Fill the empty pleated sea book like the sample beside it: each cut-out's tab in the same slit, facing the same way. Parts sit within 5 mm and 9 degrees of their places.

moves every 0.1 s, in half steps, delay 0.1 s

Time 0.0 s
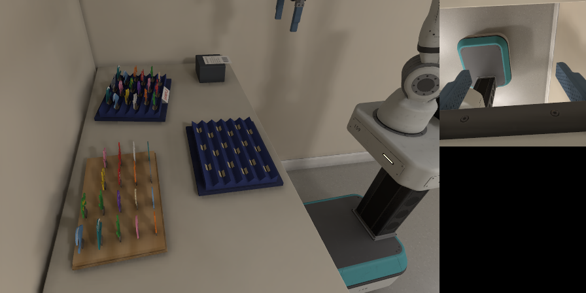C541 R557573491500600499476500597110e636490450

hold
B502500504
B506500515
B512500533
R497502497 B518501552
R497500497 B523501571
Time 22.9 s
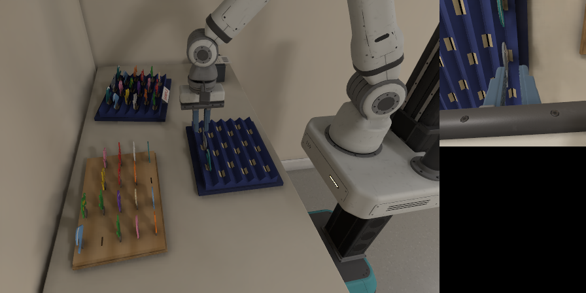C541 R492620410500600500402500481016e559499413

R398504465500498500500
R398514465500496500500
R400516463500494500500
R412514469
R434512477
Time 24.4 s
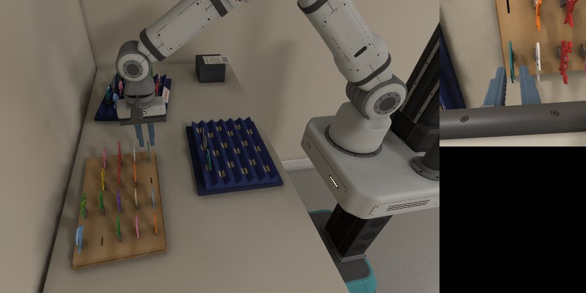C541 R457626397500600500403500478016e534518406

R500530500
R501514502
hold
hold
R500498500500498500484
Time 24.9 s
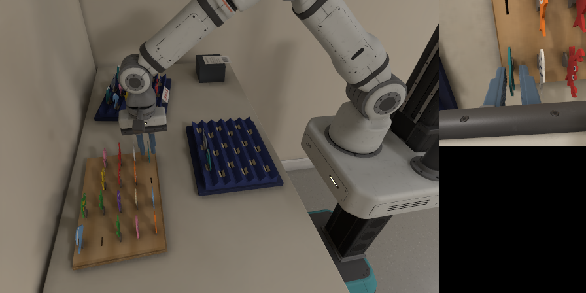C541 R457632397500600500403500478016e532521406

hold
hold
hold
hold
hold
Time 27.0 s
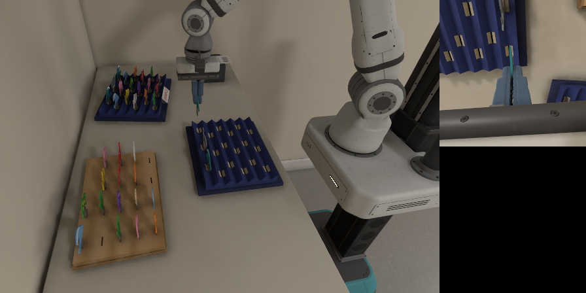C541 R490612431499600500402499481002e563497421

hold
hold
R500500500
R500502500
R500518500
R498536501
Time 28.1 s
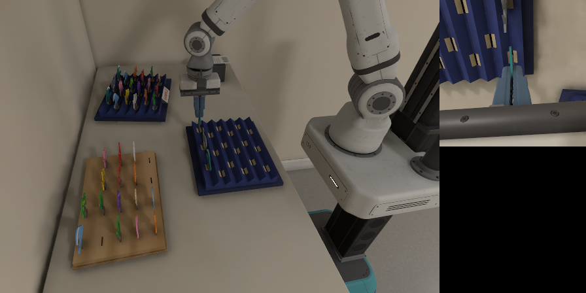C541 R491626432500600500402500481002e555502422

R500520500
R500516500
R502514499
R502510499
R500504500
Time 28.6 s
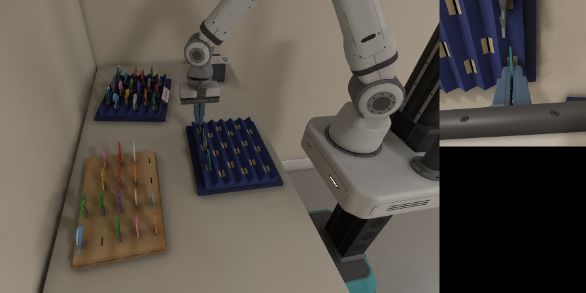C541 R491631432500600500402500481002e551504423

hold
hold
R500500500
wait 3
R500500500500500500514
hold
hold
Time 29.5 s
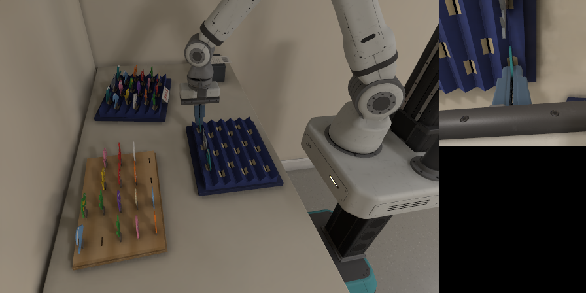C541 R491631432500600500402500481002e551504423

hold
hold
hold
R500492500
R500476500
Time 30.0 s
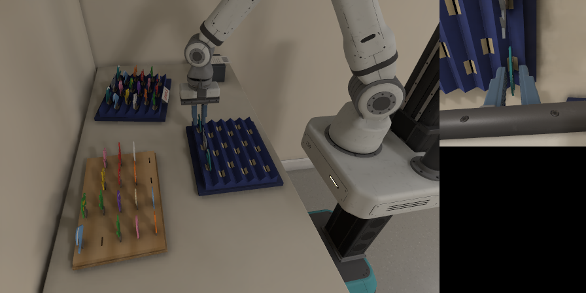C541 R491632432500600500402500481016e551504423

R497454497
R491434486
R481432464
R464450434
R450474411
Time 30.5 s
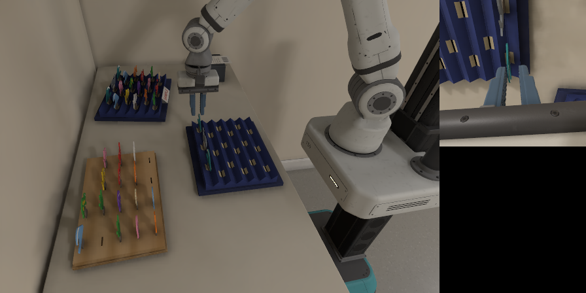C541 R490621430500600500402500481016e558500420

R441492401
R440502399
R442506398498498501500
R442506398
R443506399
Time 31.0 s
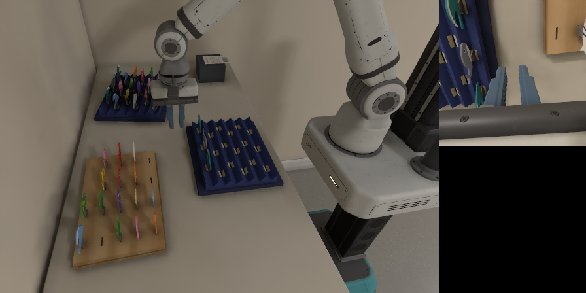C541 R475617404500600500402500480016e550505410

R443506399500500503500
R443508399498498504500
R445506398
R443506399
R443506399500498503500
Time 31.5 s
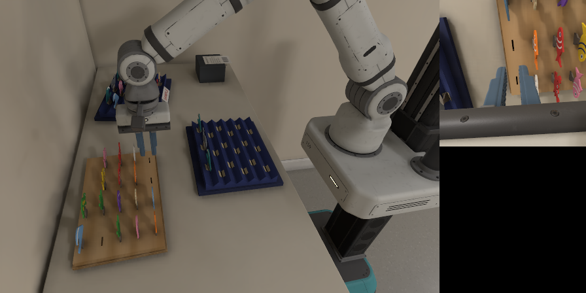C541 R461618378499600500402498479016e539515398

R443508399
R443506399
R443506399498500501500
R443508399
R444508401498498504500
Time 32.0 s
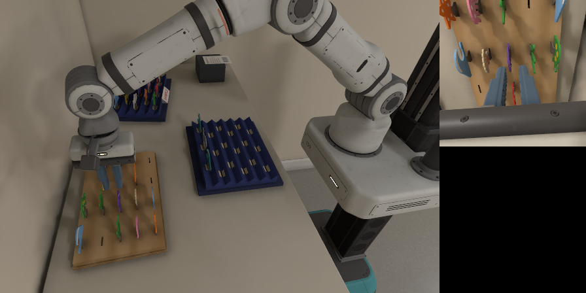C541 R446620353498600500402498478016e529532384

R449506410
R458502431
R473502455
R488500479
R496498493
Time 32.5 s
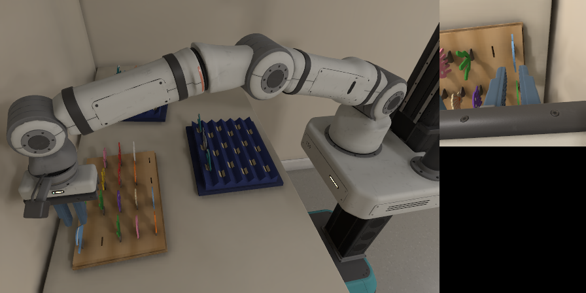C541 R434621333497600499403497477016e520557373

hold
hold
R500512500
R502524499
R503540500
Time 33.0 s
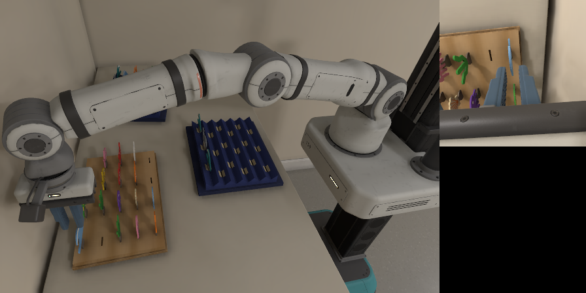C541 R434622332496600499403496477016e520559372

R502546499
R503540500
R500528500
R500514500
hold
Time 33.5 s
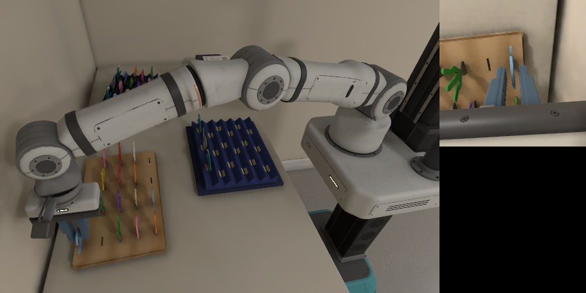C541 R434632331496600499403496477016e519561372

hold
R500498500500500500484
hold
hold
hold
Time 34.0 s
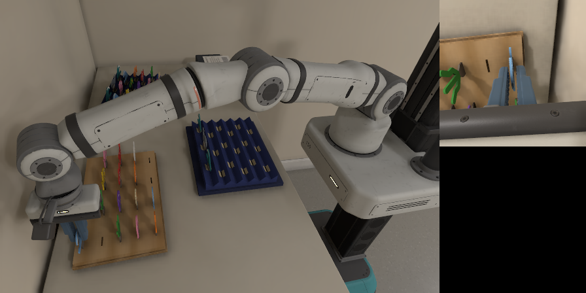C541 R434632331496600499403496477005e519561372

hold
hold
R500486500
R501468502
R503440500
R507420505
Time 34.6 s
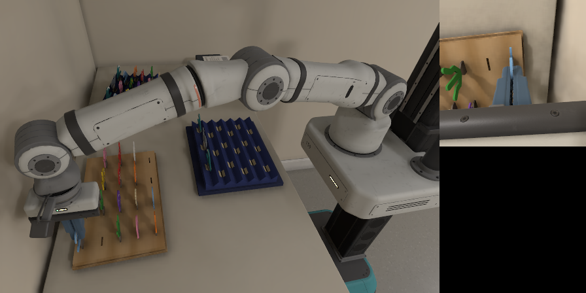C541 R434630331496600499403496477002e519560372

R521410516
R541416531
R564434546
R580460556500500497500
R588484563
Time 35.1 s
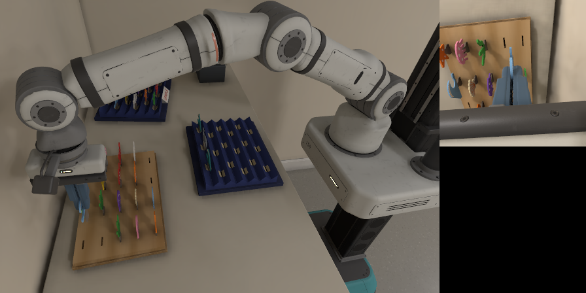C541 R442610337496600499403496477002e527539377

R590498566
R593504566500502497500
R595504565502502496500
R592504564502502496500
R592504564
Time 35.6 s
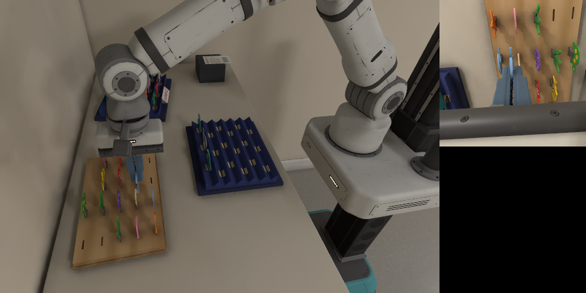C541 R465609353497600499402497478002e544514387

R591504567500502497500
R593504566500502497500
R592504564502502496500
R589504564502502496500
R589504564
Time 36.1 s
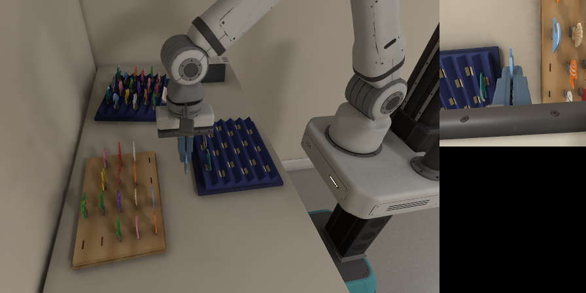C541 R488610370499600499402499480002e560500397

R586504561502502499500
R569502549
R546502534
R522502518
hold
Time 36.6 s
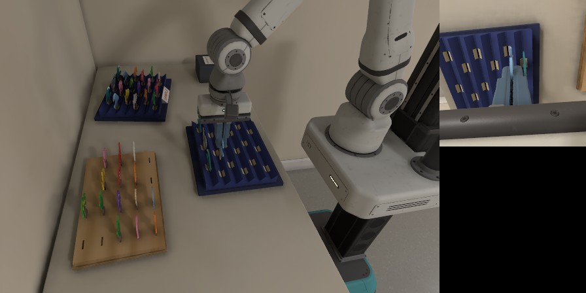C541 R506611383500600500402500481002e574493405

hold
hold
R501516502
R504538502
R504562502
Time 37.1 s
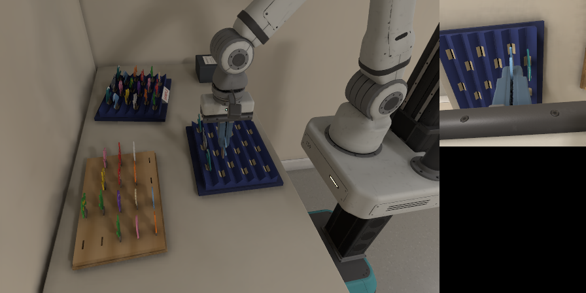C541 R508612384500600500402500481002e574493405

R501572502
R501564502
R500546500
R500528500
R500520500
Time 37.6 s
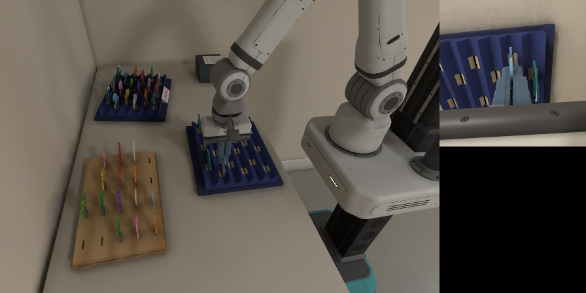C541 R509628385500600500402500481002e564497402

R500518500
R502516499
R502510499
hold
hold
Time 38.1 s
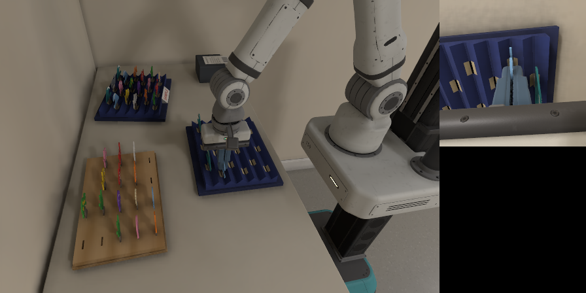C541 R509632385500600501402500481002e561499401

R500502500499500498514
hold
hold
hold
R500488500
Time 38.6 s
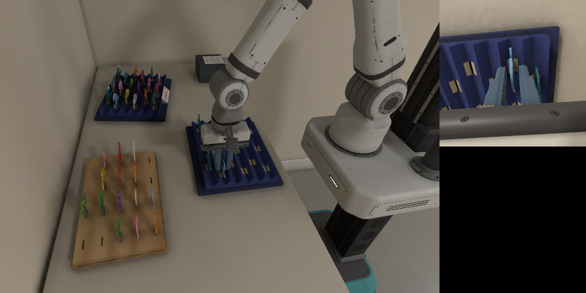C541 R509632385501600500402501481016e561499401

R500468500
R496446495
R487430487
R466436468
R444458445
